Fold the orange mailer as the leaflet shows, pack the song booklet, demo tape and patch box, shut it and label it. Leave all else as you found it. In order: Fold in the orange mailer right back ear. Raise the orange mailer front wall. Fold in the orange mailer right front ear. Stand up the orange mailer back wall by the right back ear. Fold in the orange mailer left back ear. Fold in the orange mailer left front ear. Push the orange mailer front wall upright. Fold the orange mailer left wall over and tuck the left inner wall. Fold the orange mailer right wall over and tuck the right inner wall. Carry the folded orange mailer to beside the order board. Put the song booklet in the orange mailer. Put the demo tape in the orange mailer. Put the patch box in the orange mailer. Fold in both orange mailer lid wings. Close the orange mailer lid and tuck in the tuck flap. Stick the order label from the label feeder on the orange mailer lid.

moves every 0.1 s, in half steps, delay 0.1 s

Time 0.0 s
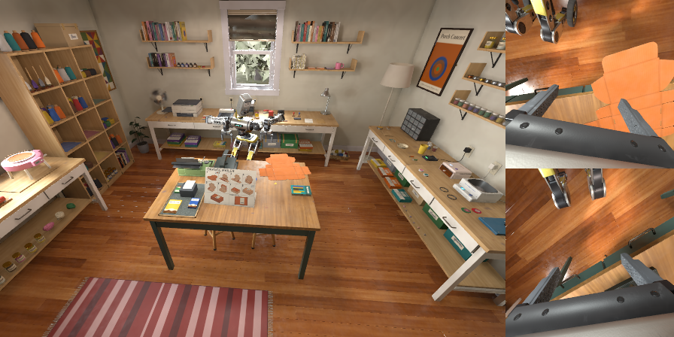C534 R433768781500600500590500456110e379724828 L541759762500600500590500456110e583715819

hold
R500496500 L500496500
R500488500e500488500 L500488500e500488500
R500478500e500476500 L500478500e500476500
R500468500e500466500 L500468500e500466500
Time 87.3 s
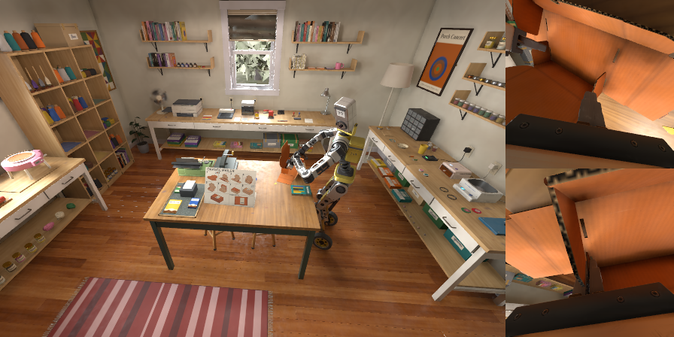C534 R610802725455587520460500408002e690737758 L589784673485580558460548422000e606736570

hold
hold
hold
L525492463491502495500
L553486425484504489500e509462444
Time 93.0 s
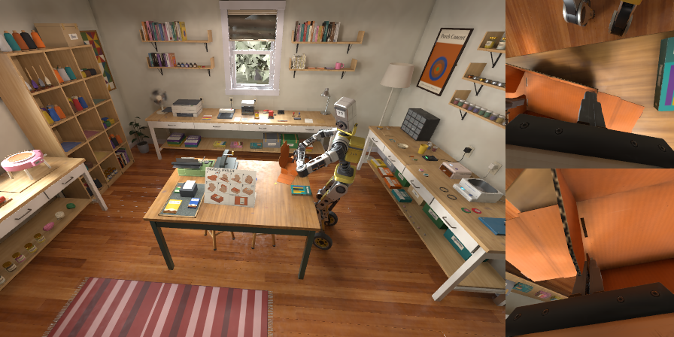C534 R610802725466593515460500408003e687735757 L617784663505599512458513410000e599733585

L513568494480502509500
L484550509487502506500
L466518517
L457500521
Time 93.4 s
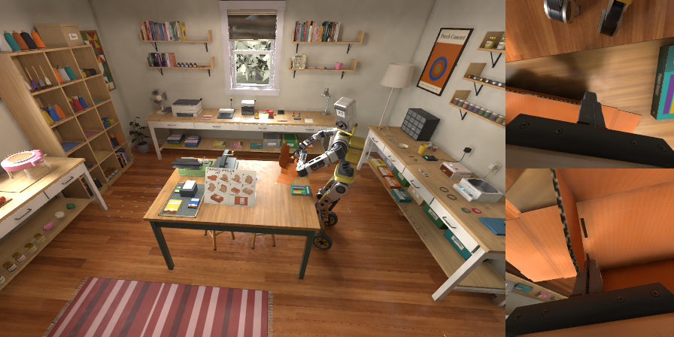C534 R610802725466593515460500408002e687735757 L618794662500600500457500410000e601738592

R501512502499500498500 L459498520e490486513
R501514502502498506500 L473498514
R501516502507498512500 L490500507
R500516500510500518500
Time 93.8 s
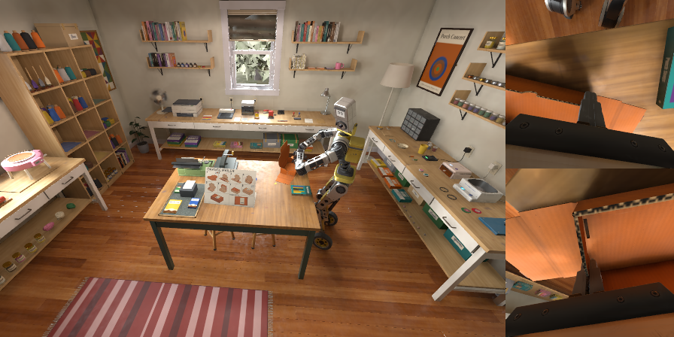C534 R610802725463591516461500408003e687736757 L612793665500600500457500410000e599736594

R502516499509500520500
R502514499511498519500
R504514498510498518500 L499500494502500499500
R504516498507500512500 L505498461512500493500
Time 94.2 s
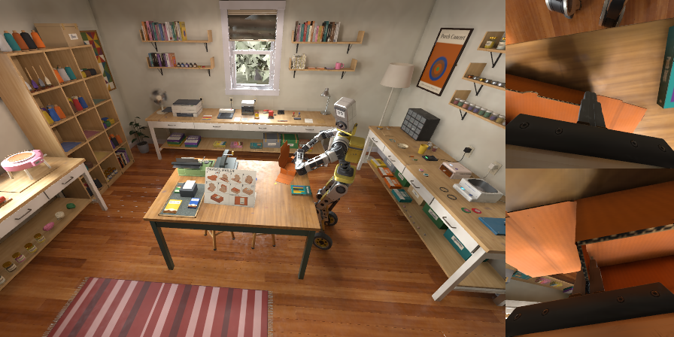C534 R609802726450584522461500408003e691738757 L612793666500600500457500410000e599736595

R506518498505500507500 L508494427525500487500
L491496413530500485500
L468498416530500485500
L451500421530500485500
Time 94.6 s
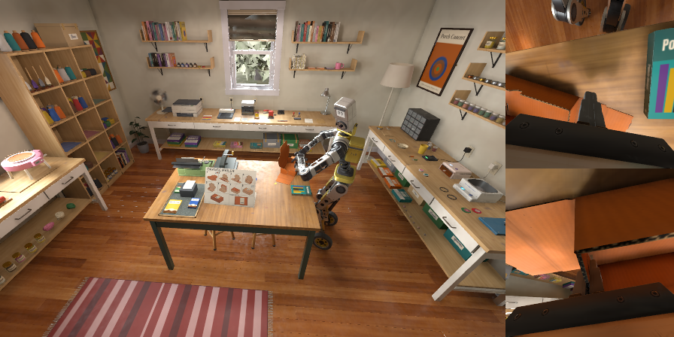C534 R609801726447582523461500408002e692739757 L611792650509598518457520412000e603733573

L441500428532500484500
L427500442532500484500
L416498458530500485500
L408498474530500485500
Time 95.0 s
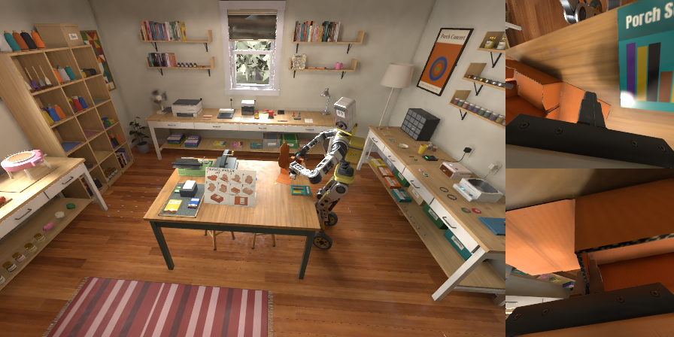C534 R609801726447582523461500408002e692739757 L597792636520589541461545419000e612723551

L407500486530500485500
L408506494530500485500
L414516498531500487500
L442540507526500489500
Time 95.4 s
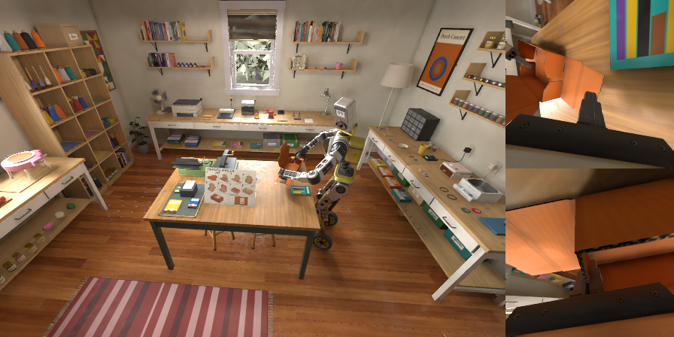C534 R609801726447582523461500408002e692739757 L577793633529575560468566432000e612726553

L472560516518500492500
L491548515511500495500e493532540
L496526506506500498500e496512521
L496510502
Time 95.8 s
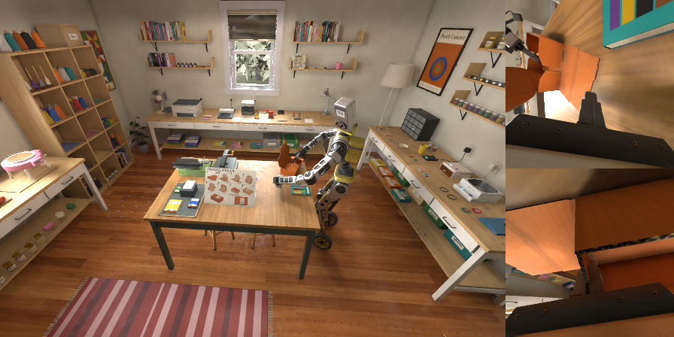C534 R609801726447582523461500408002e692739757 L571802635533565569472576442000e609736564

L499506503
hold
hold
hold
R509520501493500505500
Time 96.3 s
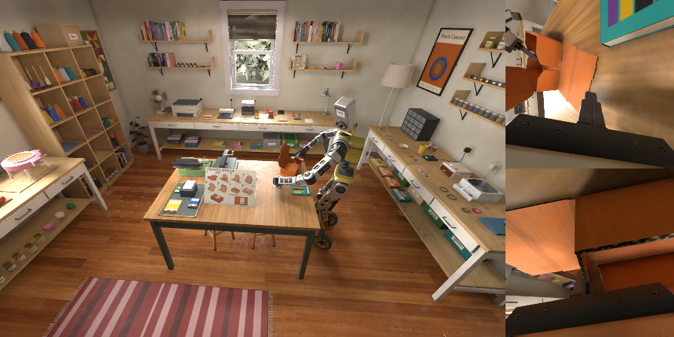C534 R609801726447582523461500408002e692739757 L571803636533564569472577442000e609736565

R510520502486500508500
R511520504482500510500
R510520502484502509500e528500510 L500502504
R509520501490502507500 L504504529
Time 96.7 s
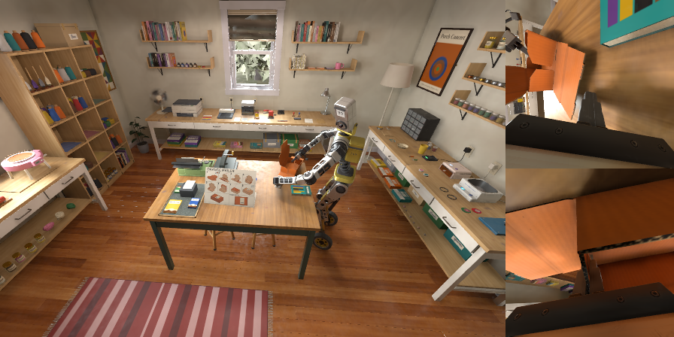C534 R609801726443581515462490408002e696738759 L571803635533564569472576442000e609736565

R508520499498502501500 L508500555502500499510
R507520497507502497500 L512474554507502497508
R507520497517502493500 L514450538510504493500
R507520495520502491500 L517442534514502492500
